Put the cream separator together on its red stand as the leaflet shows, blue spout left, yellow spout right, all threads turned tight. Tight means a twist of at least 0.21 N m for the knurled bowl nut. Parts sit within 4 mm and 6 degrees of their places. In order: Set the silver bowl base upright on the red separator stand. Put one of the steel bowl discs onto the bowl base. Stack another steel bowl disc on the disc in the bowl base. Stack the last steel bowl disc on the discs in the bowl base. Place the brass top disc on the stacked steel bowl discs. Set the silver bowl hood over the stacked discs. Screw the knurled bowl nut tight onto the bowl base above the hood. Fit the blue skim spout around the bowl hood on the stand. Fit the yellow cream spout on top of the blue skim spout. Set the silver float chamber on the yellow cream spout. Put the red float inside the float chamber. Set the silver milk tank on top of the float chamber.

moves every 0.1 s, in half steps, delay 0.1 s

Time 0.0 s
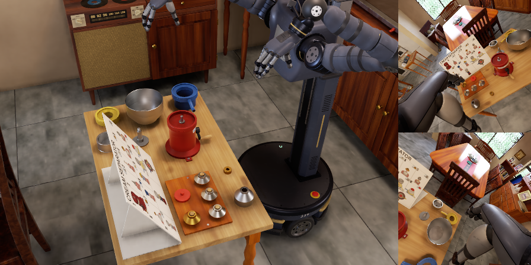C541 R461697630500600500405500468096t515488623i521606624m504606625r487607622l472604602e503685709 L554697555500600500595500531096t515512623i521394624m504394625r487393622l472396602e648685550

hold
R500494500 L500494500
R500482500e500482500 L500482500e500482500
R500466500e499466502 L501466502e500466500
R501454502e500456500 L501454502e500456500
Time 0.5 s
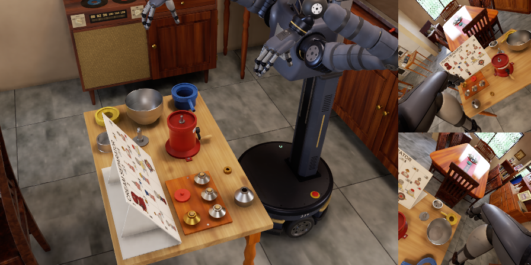C541 R461694630500600500405500468096t515488623i521606624m504606625r487607622l472604602e503683708 L554694555500600500595500531096t515512623i521394624m504394625r487393622l472396602e648683551

R501448502e503454497 L501448502e499452502
R500452500e503454497 L500452500e499454502
R500458500e500458500 L500458500e501458502
R500460500e498460501 L500462500e500460500
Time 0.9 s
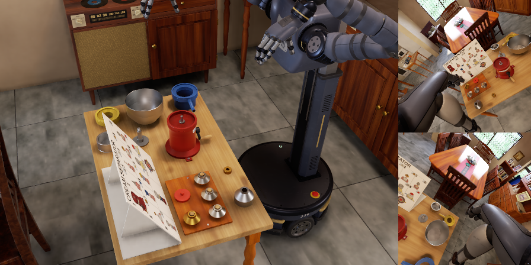C541 R461684630500600500405500468096t515488623i521606624m504606625r487607622l472604602e503673708 L554684555500600500595500531096t515512623i521394624m504394625r487393622l472396602e648673551

R500466500e497462503 L500466500e501464498
R501478502e495472506 L500478500e501474496
hold
L500498500
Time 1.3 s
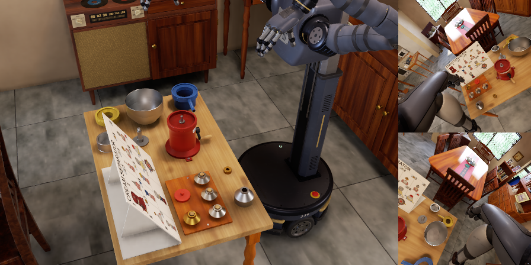C541 R461677630500600500405500468096t515488623i521606624m504606625r487607622l472604602e503665708 L554677555500600500595500531096t515512623i521394624m504394625r487393622l472396602e648665551

hold
hold
hold
B502500503
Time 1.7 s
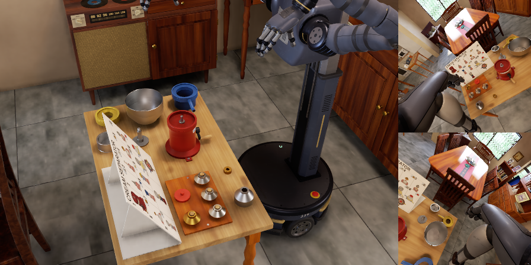C541 R461678630500600500405500468096t515488623i521606624m504606625r487607622l472604602e503665709 L554677555500600500595500531096t515512623i521394624m504394625r487393622l472396602e648665551

B510500515
B522501532
R493504492 B533501549
L493506490 B540502557
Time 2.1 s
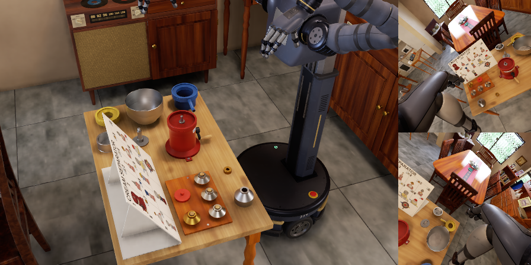C541 R459677619500600499408499462096t515488623i521606624m504606625r487607622l472604602e496665702 L557677550499600499593501538096t515512623i521394624m504394625r487393622l472396602e650665551

R495504491 B542502560
L501500498 B539502556
B531501545
B520501529
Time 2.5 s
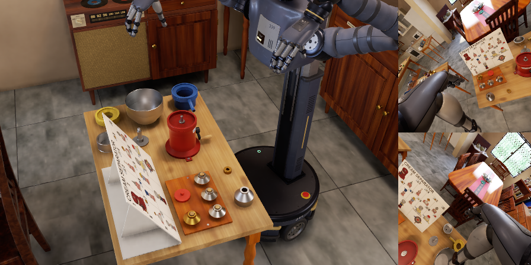C541 R453678584500600500416500446096t515488623i521606624m504606625r487607622l472604602e477665674 L562678534500600500584500553096t515512623i521394624m504394625r487393622l472396602e654665553

hold
R501496510 L500496508
hold
hold
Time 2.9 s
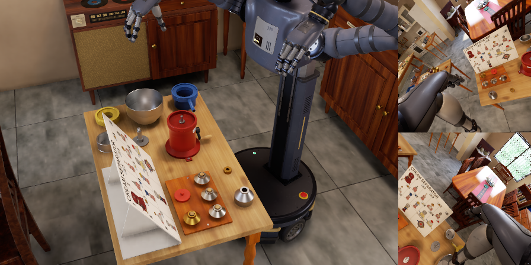C541 R453677579500600500417500444096t515488623i521606624m504606625r487607622l472604602e472665665 L564677532500600500583500556096t515512623i521394624m504394625r487393622l472396602e655665554

hold
hold
hold
hold
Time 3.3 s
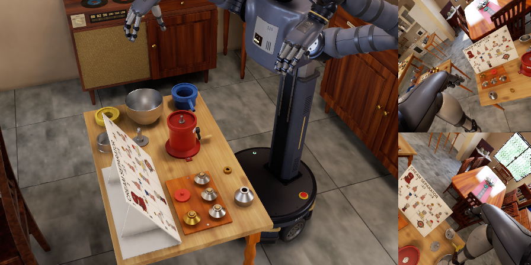C541 R453678579500600500417500444096t515488623i521606624m504606625r487607622l472604602e472665666 L563678532500600500583500556096t515512623i521394624m504394625r487393622l472396602e655665554

hold
R501500502
hold
L499506496500502500500
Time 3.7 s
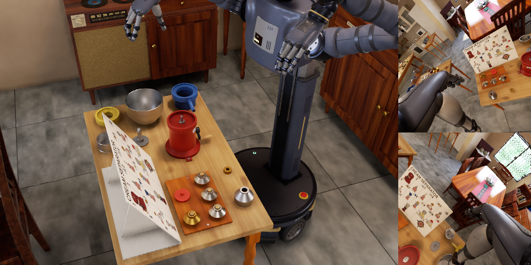C541 R453677579500600500417500444096t515488623i521606624m504606625r487607622l472604602e472665666 L563677532500600500583500556096t515512623i521394624m504394625r487393622l472396602e655665554

L496516495499508498500
L493530492501516498500e489534466
L487544485501524498500e485556450
L484556482501530498500e481570445
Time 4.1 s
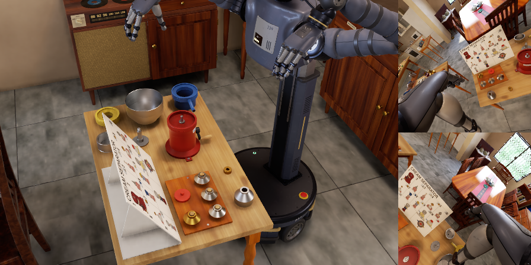C541 R453677580500600500417500444096t515488623i521606624m504606625r487607622l472604602e472665666 L562682531501600500587499549096t515512623i521394624m504394625r487393622l472396602e654669550

L482566482501532498500e477578446
L481570485499532498500e474584449
L480568489500530500500e474590456
L481564493501528502500
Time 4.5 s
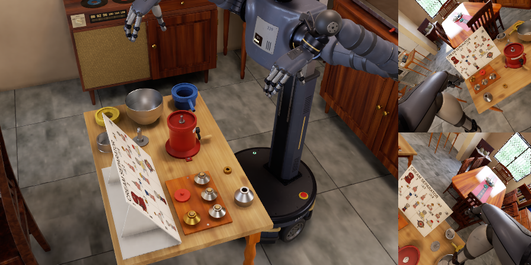C541 R453677579500600500417500444096t515488623i521606624m504606625r487607622l472604602e472665666 L558697527503600500596498526096t515512623i521394624m504394625r487393622l472396602e649686538

L484558496499524504500
L487546500499520504500
L492530500501514502500
L496516501
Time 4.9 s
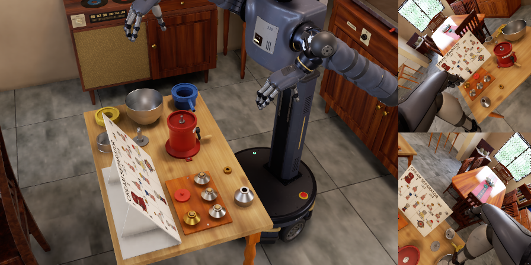C541 R453678579500600500417500444096t515488623i521606624m504606625r487607622l472604602e472665666 L555709526500600500600500509096t515512623i521394624m504394625r487393622l472396602e644705532

hold
hold
hold
hold
hold
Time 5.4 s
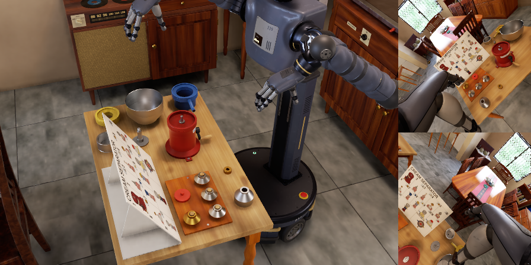C541 R453677579500600500417500444096t515488623i521606624m504606625r487607622l472604602e472665666 L554710526500600500600500508096t515512623i521394624m504394625r487393622l472396602e643707532

R501500498498500499500
R505502494494500495500
R508506491491502490500e497502505 L500500500
R512510486487502485500e497500509
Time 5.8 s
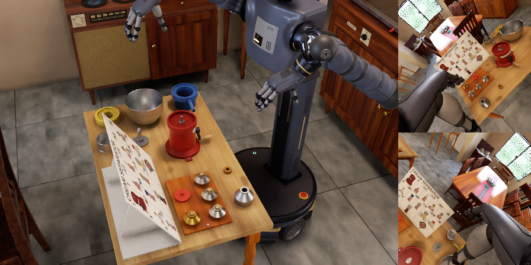C541 R454678578503600497417501444096t515488623i521606624m504606625r487607622l472604602e472665666 L554710526500600500600500508096t515512623i521394624m504394625r487393622l472396602e643707532

R517512480483502480500e493502512
R523512478477504474500e490504514
R526512475475508468500e489508518
R530510474474510462500e489510520
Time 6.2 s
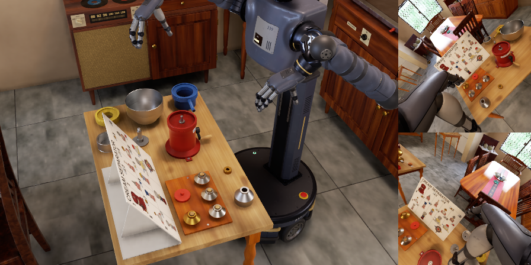C541 R459680573520596482416507446096t515488623i521606624m504606625r487607622l472604602e470666669 L554710526500600500600500508096t515512623i521394624m504394625r487393622l472396602e643707532

R535506472469512455500e488508522
R538502474469514447500e487510525
R539496476469518438500e485512526
R537488476468522430500e485512527
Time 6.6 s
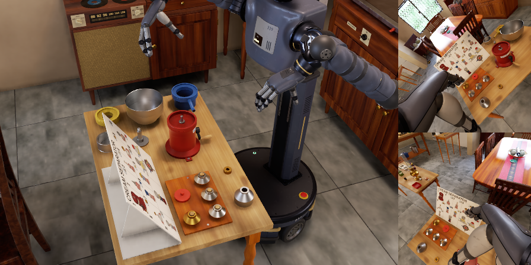C541 R468681566549577459417527450096t515488623i521606624m504606625r487607622l472604602e468667673 L554710526500600500600500508096t515512623i521394624m504394625r487393622l472396602e643707532

R531480480470526421500e487512531
R524472484471528413500e485514532
R514462490473532406500e485514534
R500454494478534400500e488514535
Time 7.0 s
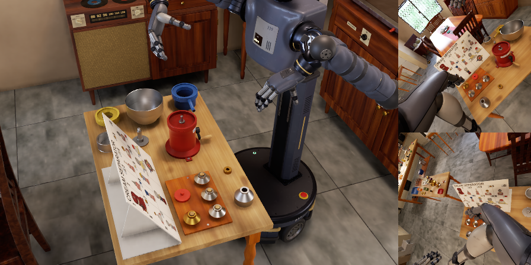C541 R476674560571525434437564456096t515488623i521606624m504606625r487607622l472604602e465670679 L554710526500600500600500508096t515512623i521394624m504394625r487393622l472396602e643707532

R487448500479532396500e489512533
R473444506479532391500e490512536
R458444513482532388500e491512538
R446446521482530388500e493510538
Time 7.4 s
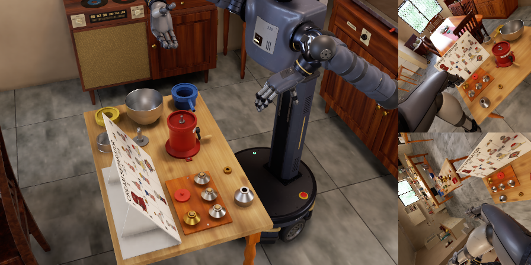C541 R471659560544462419491588454096t515488623i521606624m504606625r487607622l472604602e462673687 L554710526500600500600500508096t515512623i521394624m504394625r487393622l472396602e643707532

R437450528482530388500e496504535
R433456533482528388500e498504536
R432466538483526390500e498504534
R433480541484524392500
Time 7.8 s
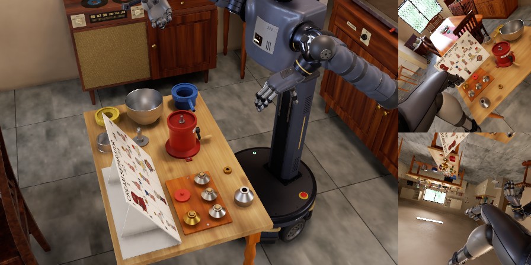C541 R454648566480440422548563439096t515488623i521606624m504606625r487607622l472604602e461674696 L554710526500600500600500508096t515512623i521394624m504394625r487393622l472396602e643707532

R436496545484524394500
R441514547487524397500e504500532
R450530547490522400500e503502530
R460546548495522401500e503502530
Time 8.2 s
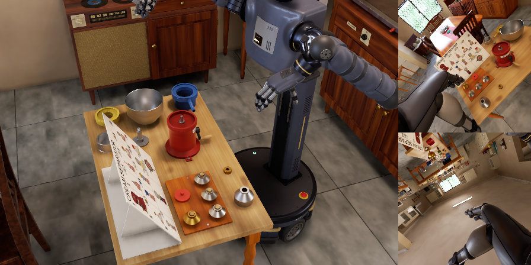C541 R438650577428472436565507424096t515488623i521606624m504606625r487607622l472604602e462674703 L554710526500600500600500508096t515512623i521394624m504394625r487393622l472396602e643707532

R470560551498524404500e503502530
R478572553499526408500e503504530
R485578555502526411500
R495582558506526417500
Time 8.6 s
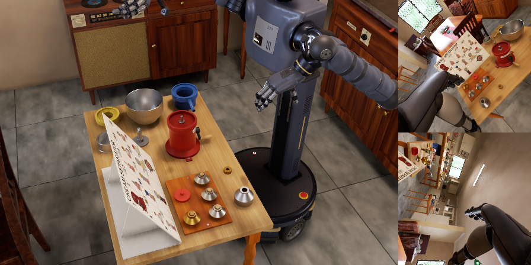C541 R431667589418530452538466414096t515488623i521606624m504606625r487607622l472604602e462675710 L554710526500600500600500508096t515512623i521394624m504394625r487393622l472396602e643707532

R504584560508528424500
R512582561512528429500
R519578561513526433500
R523572560515524439500
